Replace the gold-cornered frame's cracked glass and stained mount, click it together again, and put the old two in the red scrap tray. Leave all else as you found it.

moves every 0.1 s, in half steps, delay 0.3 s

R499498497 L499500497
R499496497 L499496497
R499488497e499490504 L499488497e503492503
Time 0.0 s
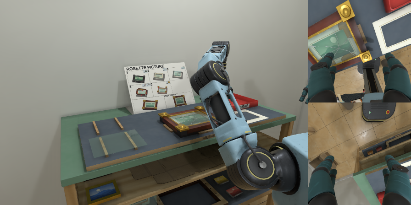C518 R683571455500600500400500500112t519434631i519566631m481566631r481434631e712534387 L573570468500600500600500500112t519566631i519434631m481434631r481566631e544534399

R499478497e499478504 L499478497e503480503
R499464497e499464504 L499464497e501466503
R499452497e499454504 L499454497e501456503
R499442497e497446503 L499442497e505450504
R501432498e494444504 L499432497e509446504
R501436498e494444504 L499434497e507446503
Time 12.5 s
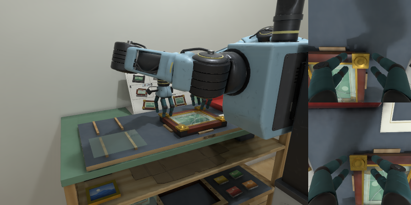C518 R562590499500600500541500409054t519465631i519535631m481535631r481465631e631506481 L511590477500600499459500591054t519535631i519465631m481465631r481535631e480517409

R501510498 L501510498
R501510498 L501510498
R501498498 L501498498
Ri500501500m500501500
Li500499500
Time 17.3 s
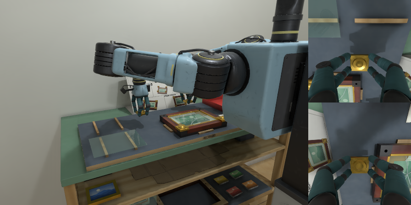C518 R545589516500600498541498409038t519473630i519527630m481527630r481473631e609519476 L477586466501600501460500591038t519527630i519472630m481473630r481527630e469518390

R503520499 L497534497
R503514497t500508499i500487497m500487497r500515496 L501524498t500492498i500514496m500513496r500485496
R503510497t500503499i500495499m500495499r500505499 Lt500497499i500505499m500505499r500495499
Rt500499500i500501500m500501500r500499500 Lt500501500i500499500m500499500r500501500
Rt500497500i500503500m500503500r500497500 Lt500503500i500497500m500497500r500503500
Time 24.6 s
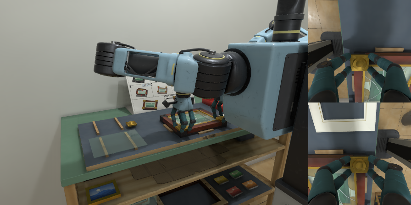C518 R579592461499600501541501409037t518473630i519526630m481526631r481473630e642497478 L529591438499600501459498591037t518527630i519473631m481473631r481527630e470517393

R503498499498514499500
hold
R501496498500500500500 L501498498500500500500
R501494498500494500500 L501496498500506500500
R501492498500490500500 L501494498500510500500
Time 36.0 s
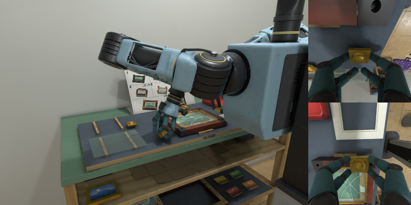C518 R580584471500600500541500409038t518472630i519527630m481527631r481472630e649496477 L505595431459589481542500409038t518527630i519472631m481490627r481511627e474512399

Lt500501500i500499500m500499500r500501500
Lt500503499i500497500m500497500r500503500
Lt500505500i500495500m500494501r500506501
Lt500512500i500488500m500479503r500520503
Lt500509501i500491501m500478504r500521504
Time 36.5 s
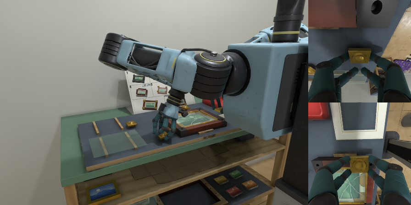C518 R580584471500600500541500409038t518472630i519527630m481527631r481472630e649496477 L505596431459589482542500409041t518528631i519471631m481489627r481511627e474512399

Lt500504500i500496500m500481503r500518503
Lt500499500r500511501
Lm500494501
Li500501500m500497500r500503500
hold
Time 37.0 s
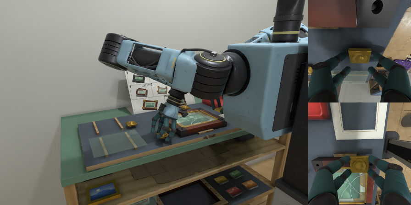C518 R580584471500600500541500409038t518472630i519527630m481527631r481472630e649496477 L505596431459589482542500409060t518538631i519462631m481466631r481533631e474512399

hold
L503486499
L503472499r500501500
L501452498
L501438498
L501440498e498470482
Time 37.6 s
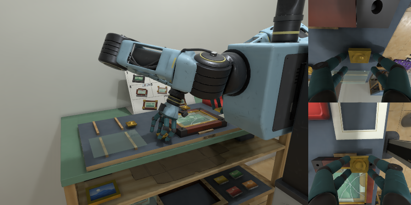C518 R580584471500600500541500409038t518472630i519527630m481527631r481472630e649496477 L505594431459589482542500409058t518537631i519463631m481463631r481536631e474511399

L501450498
L501470498
hold
hold
hold
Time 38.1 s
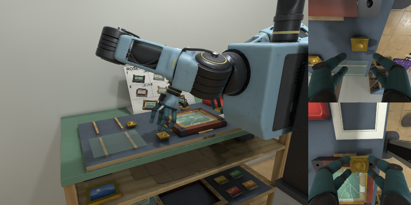C518 R580584471500600500541500409038t518472630i519527630m481527631r481472630e649496477 L505584431459590482542501409058t518537631i519463631m481463631r481537631e473506395

hold
R502500511
R505500527
R508500557
R512498586
R515498606
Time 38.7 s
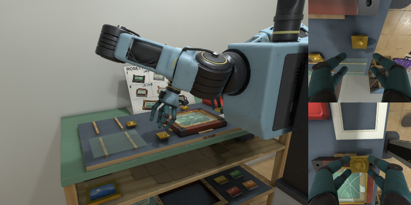C518 R580584472500600500541500409038t518472630i519527630m481527631r481472630e650496477 L505583431459589482542500409058t518537631i519463631m481463631r481537631e473506395

R516498617
R517504620502498501500
R514510615 L501498498
R512534588e490544515
R508556557e487550517
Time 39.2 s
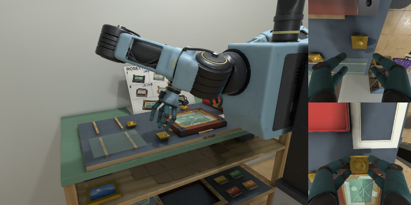C518 R583585494499600499541499409038t518472630i519527630m481527631r481472630e653501479 L505583431459589482542500409058t518537631i519463631m481463631r481537631e473506395

R505560527
R503546510
R500530500
R501522498t500509499i500484496m500484495r500516496
Rt500503500i500495499m500494499r500506499
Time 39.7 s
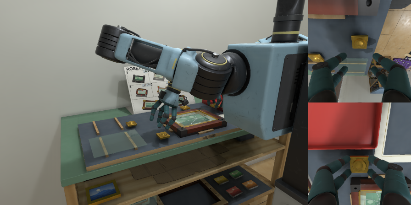C518 R584593507500600499541499409038t518472630i519527630m481527631r481472630e651509482 L505583431459589482542500409058t518537631i519463631m481463631r481537631e473506395

R501506498t500499500i500501500m500501500r500499500
Rt500497500i500503500m500503500r500497500
Rt500496500i500504500m500504500r500496500
hold
Rt500499500i500503500m500503500
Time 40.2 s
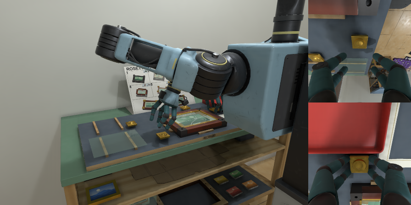C518 R584597507499600500541500409041t518471631i519528631m481528631r481471631e650511482 L505583431459589482542500409058t518537631i519463631m481463631r481537631e473506395

Rt500499500m500503500
Ri500502500
Rr500499500
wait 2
R501492498 L507500511498520499500t500495500i500505500m500505500r500495500
R501484498 L515500523494540500500
R501468498 L524500537490562498500t500495500i500505500m500505500r500495500
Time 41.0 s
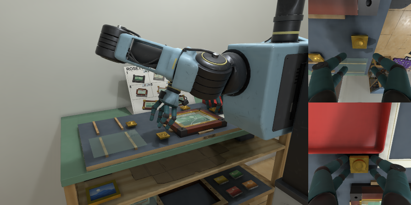C518 R584597507499600500541500409049t518467631i519533631m481533631r481467631e650511482 L505583431459589482542500409058t518537631i519463631m481463631r481537631e473506395

R501454498t500504500i500496500m500495500r500505500 L530498546486578497500t500495500i500505500m500505500r500495500e524486537
R497440490i500494500m500494500r500506500 L532498551484588496500t500498500i500503500m500503500r500498500
R493434480i500496500m500496500r500504500 L533498553484592498500t500495499i500509499m500508499r500492499
R481446461504500501500t500505500i500492499m500492499r500507499 L533498553484592498500t500498500i500503500m500503500r500497500
R471466442507500503500t500500501i500500501m500499500r500500501 L533500555486592497500t500494499i500509498m500509498r500491498
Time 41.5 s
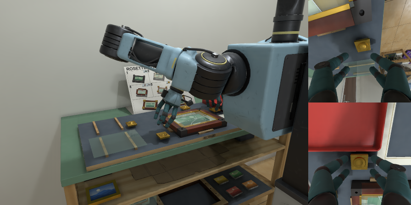C518 R584590507499600500541500409044t518470631i519530631m481530631r481470631e652508481 L509583439455589494499492400044t518530631i519469631m481470631r481531631e477505401

R465484429509500504500t500500501m500501500 L531500554484594496500t500501501i500498501m500498501r500501501
R463494422509500504500i500503501r500498501 L531500554484594496500e506494507
R462498419507500503500r500499500 L531498553484594496500i500496501m500496501r500504501e507492505
R461500421507500503500 L531498554484592496500t500501500
R461500421507500505500 L529498554481590493500
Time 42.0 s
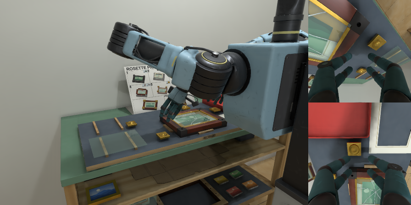C518 R579583497498600505541505409040t518471631i519528631m481527631r481472631e651502480 L516583450458590511442482420036t518527631i519475631m481475630r481525630e480504405

R461500421509500505500 L528498556479590488500
R460498419509500505500e452476492 L530498556475588482500
R461498421509500504500 L529498558472588479500
R461500421507500503500 L529498558470586478500
R461500421507500505500 L529498558470586478500
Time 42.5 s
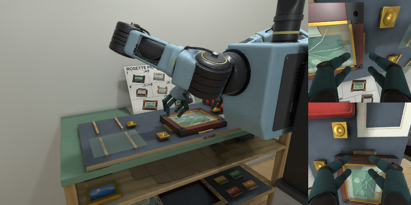C518 R571583481495599511541512410041t518471632i519529631m481528631r481472631e643498479 L522583462474594521405479477040t518529631i519472631m481472631r481528631e481505406

R461500421507500505500 L530498561471586476500
R461498421509500505500 L530498561471586476500e540534554
R464500420509500505500 L531498559470586478500
R465500423509500505500 L531500559472588479500
R468508432507500505500 L533502555472588479500
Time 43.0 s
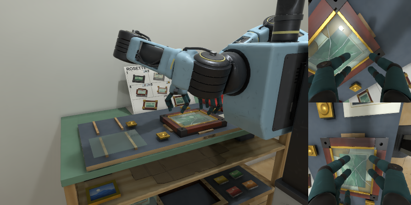C518 R562583465492598518540519410041t518471632i519529631m481528631r481472631e630494476 L529583475499600506409496541041t518529631i519472631m481472631r481528631e485511414

R474514443506500502500 L530506550474582479500
R484518464 L524516537480560484500
R491516479 L519522524488536491500
R497510490 L511518511
R500506494499500502500
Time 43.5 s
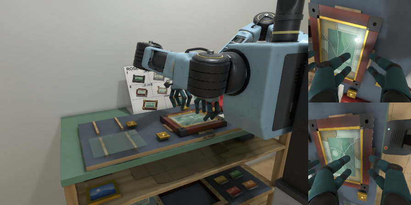C518 R555585450490597524539526412041t518471632i519529631m481528631r481472631e616493471 L535584487511597480451522584041t518529631i519472631m481472631r481528631e502521428

R501502496
L501500498
hold
hold
hold
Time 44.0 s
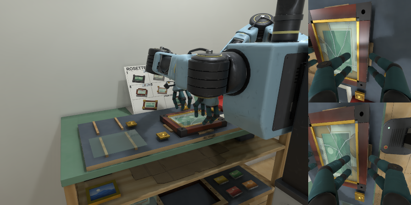C518 R554586449490597524539526412041t518471632i519529631m481528631r481472631e615494471 L537586489511596476461527588041t518529631i519472631m481472631r481528631e506523430

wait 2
R503508499 L501508498
R503520499 L501520498
R503532499e484510496 L501532498
R503538499e482514497 L499538497e507516503
R501536496 L499536497
R501530496 L501528498
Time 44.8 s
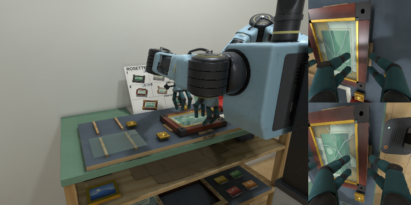C518 R555589449490597523539526412041t518471632i519529631m481528631r481472631e614495471 L536589489511596476460526588041t518529631i519472631m481472631r481528631e506525431

L501518498
R503508499
hold
Rt500507500i500493500m500495501r500506500 Lt500494500i500506500m500506500r500494500
Rt500503499i500497499m500499500r500502499 Lt500498500i500503500m500502500r500498500
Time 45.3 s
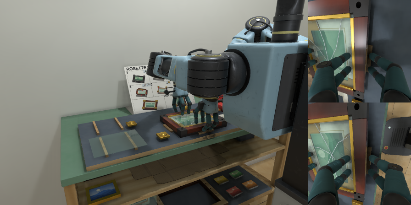C518 R554595449489597524539526412041t518471632i519529631m481528631r481472631e611497471 L536595489511596476461527588041t518529631i519472631m481472631r481528631e507527431

Rt500506498i500492498m500493498r500508498 Lt500496499i500508498m500508498r500493498
Rt500510498i500488497m500488497r500513497 Lt500493498i500515496m500514496r500488497
Rt500510498i500487497m500487497r500514497 Lt500491498i500516496m500515496r500487497
Rt500509498r500513497 Lm500513497
Lr500489497
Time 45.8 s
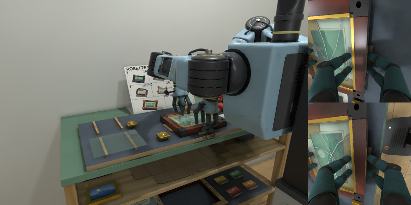C518 R555595449489596524539526412030t518475630i519522630m481522630r481476630e611497471 L536595489511596476461527588031t518523630i519476630m481476630r481522630e507527431

Ri500490497
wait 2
R501500498 L501500498
R501496498 L501496498
R501488498 L501488498
R501480498 L501480498
R501468496 L501468498
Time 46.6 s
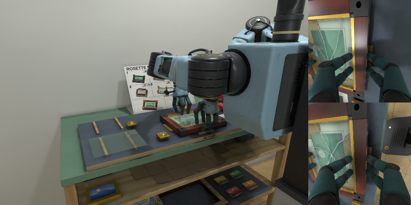C518 R555594449489597524539526412028t518477630i519521630m481522630r481477630e612497471 L536594489511596476461527588028t518522630i519477630m481477630r481522630e507527431

R501462496 L501462498
R501462498 L501462498
R502468501500498500500 L501466498
R504472512500492500500 L497472497
R506476528500482500500 L490478498
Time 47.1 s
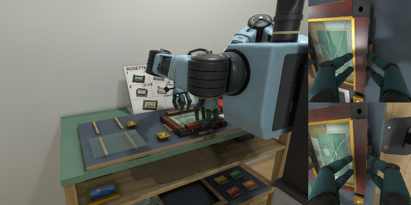C518 R555588449489597523539526412028t518477630i519522630m481522630r481477630e614494471 L536588489511597476460526588028t518522630i519478630m481478630r481522630e506524430

R512484558502462501500i500489496m500490496 L471484498502500501500
R517492585502442501500 L452490497504500501500e478492491
R522496605502428501500 L432494498506500502500e468490484
R523498614500424500500 L420496497e468490482
R524498616502422501500 L412496496506500502500
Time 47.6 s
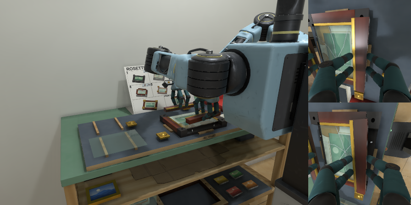C518 R556584459484597520560526424028t518477630i519522630m481522630r481477630e624494474 L531584489510597477460525588028t518522630i519478630m481478630r481522630e503522429

R524500618502420501500 L408498495505500504500
R524500618502420501500 L408498495505500504500
R524500618502420501500 L407500497505500504500
R524498618502420501500 L407500497506500502500
R522498617502420501500 L407500497506500502500
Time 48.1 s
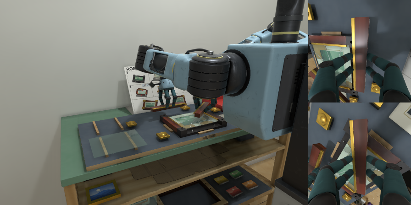C518 R560584482476597509589526463028t518477630i519522630m481522630r481477630e644502480 L514584489509598481460521589028t518522630i519478630m481478630r481522630e496520425

R522498617502420501500 L405498496507500505500
R521500613501422503500 L408498495
R518500594501436503500 L408500495507500505500e491504496
R515500574501452503500 L412508496e496506499
R509500548504470501500 L431528495506500502500
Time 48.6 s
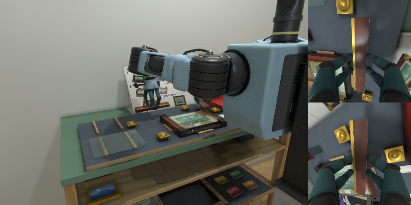C518 R565584509475596492594526523028t518477630i519522630m481522630r481477630e648513483 L492584489507599485460517590028t518522630i519478630m481478630r481522630e490522421

R507506533 L453548495
R504530519 L476556495
R503550510 L491548496501500503500
R502558505 L499534497
R502554501 L501522496
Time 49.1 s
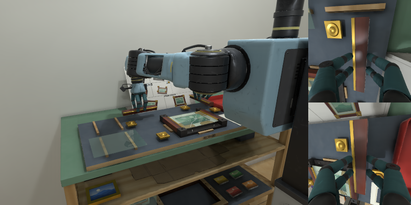C518 R566586518476596489588527539028t518477630i519522630m481522630r481477630e644516484 L480591489507599487460514590028t518522630i519478630m481478630r481522630e490525421

R501540498 L503514497
R501528496t500505499i500491498m500492498r500508498 L503512497t500496499i500508498m500508498r500491497
R501516496t500502499i500497499m500497499r500503499 Lt500498499i500503499m500503499r500497499
Rt500499500i500501500m500501500r500499500 Lt500501500i500499500m500499500r500501500
Rt500497500i500503500m500503500r500497500 Lt500503500i500497500m500497500r500503500
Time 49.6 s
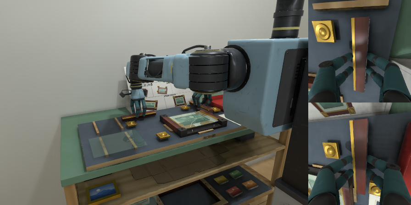C518 R567597519476596489588527539029t518477630i519522630m481522630r481477630e642522484 L479597489506599488459514590028t518522630i519478630m481477630r481522630e491528421

Ri500502500m500502500
hold
Ri500502500m500501500r500499500 Li500499500r500501500
Rt500499500m500502500r500499500 Lt500501500i500499500m500499500r500501500
Rt500499501i500502501m500502501r500498501 Li500498500m500498500r500502500
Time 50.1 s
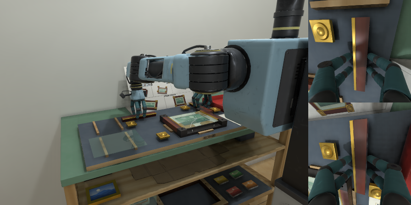C518 R567598519476596489588527539035t518474630i519525630m481525630r481474630e642522484 L480597489505599488459513590035t518526630i519475630m481474630r481525630e491528421

Rm500502501 Lt500502501m500498501r500502501
hold
Ri500502500
Li500499501
hold
Ri500502500
L502498494
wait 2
Ri500502501
Rm500501501
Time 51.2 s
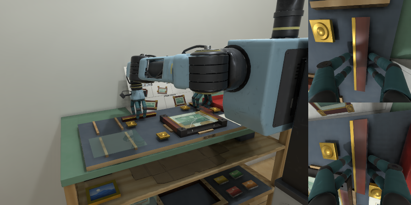C518 R567597519476596489588527539038t518473631i519527631m481527631r481472631e642522484 L480597489505599488459513590039t518528631i519472631m481472631r481528631e491528421

hold
Rm500501500
R501496498i500502500 L501492496
R501490498 L501478496
R501476498 L504454495
R501458496i500500499 L507430492
R502442490t500499500i500500499m500501500r500499500 L518424481501486498500t500501500m500499500r500501500
R503430480i500499500 L535440469500460496500
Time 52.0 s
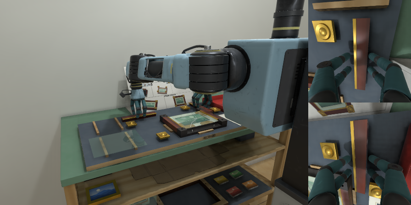C518 R566595519476596489588527539039t518473631i519529631m481528631r481472631e642521484 L480593489505599488459513590039t518528631i519472631m481472631r481528631e490527421

R506436462i500500501 L552462453498436495500e453476450
R507456441t500499500 L567482442497420492500i500499500e448484444
R510478423 L574492434495414492500e449490436
R512492412 L579498434495410490500e454494435
R513496409 L579500432495410490500e458496435
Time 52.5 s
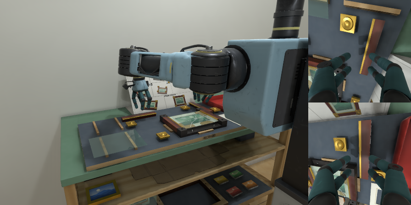C518 R567584512475596490588527539040t518472631i519528631m481528631r481472631e647515484 L489583482511599491430514570040t518529631i519472631m481472631r481528631e481520411

R511498408 L581500432495410490500e464496437
R512500406 L581498432495410490500e468494437
R512500406e522488493 L581500432496410488500
R512504412e515488495 L579502434496410488500
R509508424 L575504437495410490500
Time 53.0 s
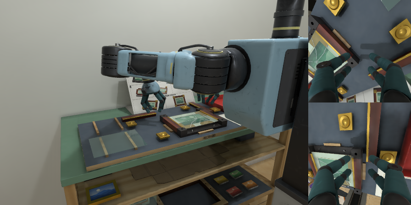C518 R570583494475596490588526539041t518472631i519528632m481528631r481472631e655511482 L506583468520598500403520513041t518529631i519471631m481472631r481528631e472519397

R509516443 L563510447497424492500
R505520465 L546520464498450493500
R503516482 L527522478498476495500
R501510492
hold
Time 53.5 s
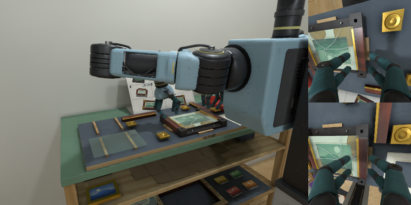C518 R571585481476596490588526539041t518472631i519528632m481528631r481472631e658510481 L519585458523597511411525462041t518529631i519471631m481472631r481528631e468518387

hold
hold
hold
R503500499501500498500
hold
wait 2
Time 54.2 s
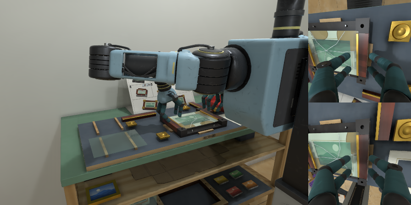C518 R571586480476596489588527539041t518472631i519528632m481528631r481472631e658510481 L520586457524597510412526461041t518529631i519471631m481472631r481528631e468518387

hold
hold
L500500500
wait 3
R501508498 L502508501
R503520499 L500520500
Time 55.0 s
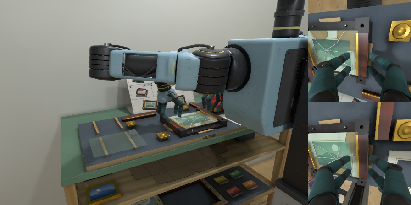C518 R571587480477597490588526539041t518472631i519528632m481528631r481472631e657510481 L520587457524597510412526461041t518529631i519471631m481472631r481528631e468518387

R503532497 L500532500
R503538497 L500538500
R503536497 L500536500502500501500
R501530498 L501530498
R501518498
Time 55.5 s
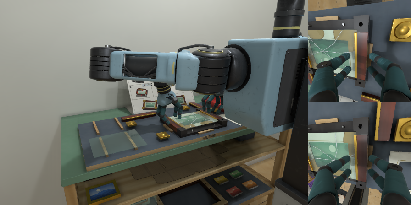C518 R571591480477597489588526539041t518472631i519528632m481528631r481472631e657512482 L519591458524597510412526460041t518529631i519471631m481472631r481528631e468520388

hold
hold
Rt500506500i500493500m500494500r500506500 Lt500494500i500506500m500506500r500494500
Rt500502500i500497499m500498500r500503500 Lt500498499i500503499m500502499r500497499
R503502499500500500500t500505499i500492498m500493499r500508498 Lt500495498i500509498m500508498r500492498
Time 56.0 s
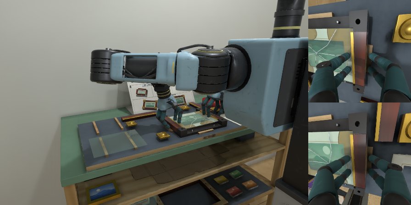C518 R571595480476597489588526539041t518472631i519528632m481528631r481471631e656514482 L519595458524597511412526461041t518529631i519471631m481471631r481528631e468522388

Rt500509497i500488496m500488497r500514496 L501504498t500492498i500515497m500514497r500487497
Rt500510497i500487496m500487496r500515496 Lt500491498i500516496m500515496r500487496
Rt500509498i500489497r500513497 Lm500513497r500489497
Ri500489497m500490497
Li500512497
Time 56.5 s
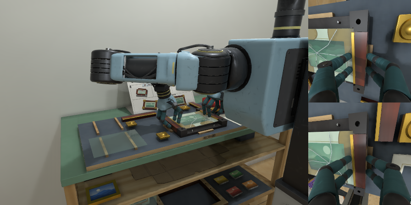C518 R572595480476596489588527539029t518476630i519521630m481521630r481476630e656514482 L520594458524596511412527461029t518521630i519476630m481476630r481521630e468522388

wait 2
R501500498 L499500497
R501496498 L499496497
R501488498 L499490497
R501478498 L501480498
R501468498 L501468498
R501462498 L501462496
R501462498 L501462498
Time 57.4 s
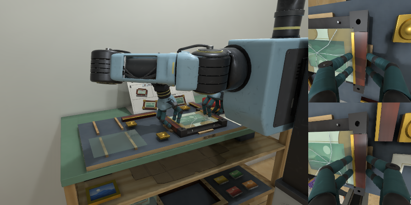C518 R571593480476596489588526539028t518477630i519521630m481522630r481477630e657514482 L519593458524597511412526461028t518521630i519477630m481477630r481521630e468521388

R504466500 L501466498
R516472502 L498474499
R534476506 L496482499
R569484515e564496477 L485486499
R602492526e588504465 L473488498
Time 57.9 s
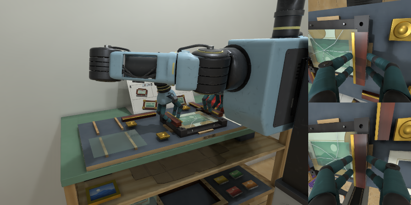C518 R572586480476597490588526539028t518477630i519521630m481522630r481477630e659511481 L519586458524597511412526461028t518522630i519477630m481477630r481522630e468519387

R625496530 L458492499
R635498532 L447496499
R639500533 L436498499
R641502534 L432500500
R641502534 L428504498
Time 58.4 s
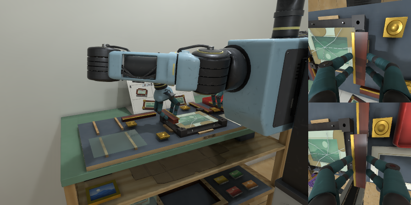C518 R589584485476596490588527539028t518477630i519522630m481522630r481477630e678513473 L514584458524597511412526461028t518522630i519477630m481477630r481522630e467519384

R641502534 L432514498502500501500
R641500534 L449530498
R641500534 L467544498e501510498
R643500535498500499500 L484546498500500500500e502506505
R639506533 L493542497
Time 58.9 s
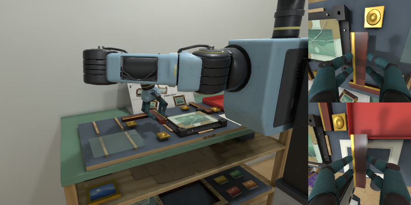C518 R619584493475596490588527539028t518477630i519522630m481522630r481477630e697521455 L500586458524596511412526461028t518522630i519477630m481477630r481522630e466521379

R622528529 L496532499
R598552522 L499524497
R563562513 L501516498
R532558506t500506499i500487496 L501512498
R511544500 L501510498
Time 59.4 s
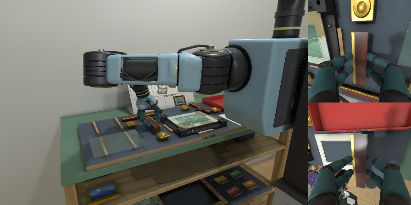C518 R648588501474596489588528539028t518477630i519522630m481522630r481477630e704526443 L496595458524596511412527461028t518522630i519477630m481477630r481522630e466523380

R503530499t500505499i500491497m500492498r500508498 L499510497t500496499i500508498m500508498r500491497
R501516498t500502499i500497499m500497499r500503499 Lt500499499i500503499m500503499r500497499
Rt500499500i500501500m500501500r500499500 Lt500501500i500499500m500499500r500501500
Rt500497500i500503500m500503500r500497500 Lt500503500i500497500m500497500r500503500
Rt500498500
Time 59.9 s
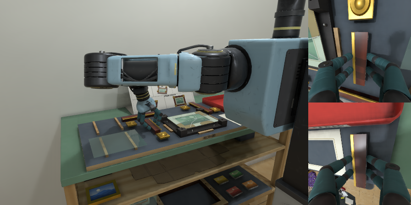C518 R652597502475596488588527539029t518477630i519522630m481522630r481477630e704526444 L496597458524596511412527461029t518522630i519477630m481477630r481522630e466523380

hold
Ri500502500m500502500 Lr500502500
Rt500499500i500503500r500499500 Lt500502500i500499500m500499500r500502500
Rm500502500
Ri500502501 Lt500501501
Rt500499501m500501501r500499501 Lr500502501
